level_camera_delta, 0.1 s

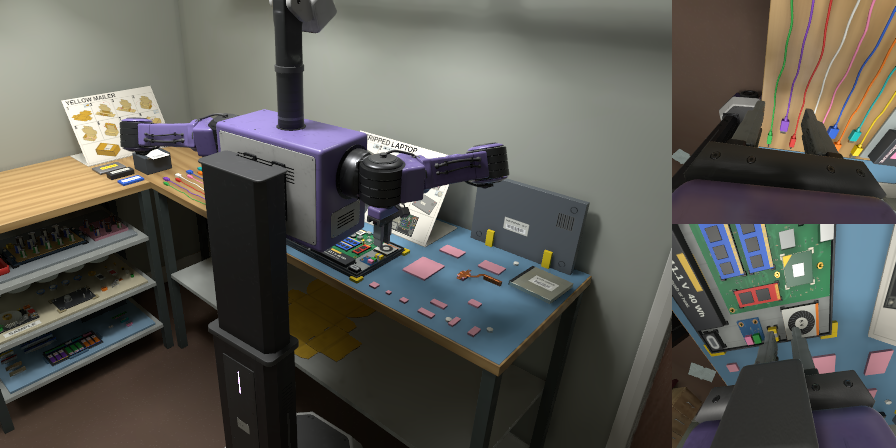R 146 777 1434, -1 100 1, 69 0 72, 23. L -383 758 1747, 0 100 0, 70 0 72, 52. Base. Camera 840, 0 45 89, 100 -1 0

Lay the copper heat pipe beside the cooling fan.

R571500473499500499500 L500500500 B500500500
